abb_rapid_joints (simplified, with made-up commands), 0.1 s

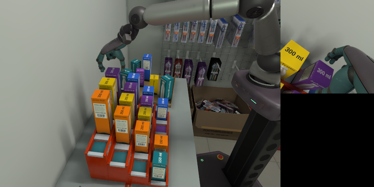R joints -19 48 -50 71 44 41 -17, 712 -116 340, -2 -4 -100, 95 -31 -1, 71, tips 15 4 125, 23 89 126, 6 90 126, -10 41 59, -22 40 54. Torso joints 798. Base. Camera 731 596 721, -16 -80 -59, -98 18 1
MoveAbsJ [-18.6,47.8,-50.5,70.9,43.6,40.9,-17.1], v10, fine, tool0;
g_MoveTo 71.1;
Set_thumb [14.5,3.5,124.6];
Set_index [23.5,89.3,125.7];
Set_middle [6.4,89.9,125.7];
Set_ring [-9.9,40.8,59.3];
Set_little [-21.8,40.4,54.4];
Set_torso [798.1];
Set_base [0.0,0.0,0.0];

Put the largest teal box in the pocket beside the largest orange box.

MoveAbsJ [-19.1,48.2,-54.4,68.9,40.0,44.2,-13.3], v200, fine, tool0;
g_MoveTo 72.7;
Set_thumb [14.8,3.2,124.5];
Set_index [23.5,90.3,125.6];
Set_middle [6.3,91.2,125.7];
Set_ring [-9.9,40.5,60.7];
Set_little [-20.9,39.8,57.7];
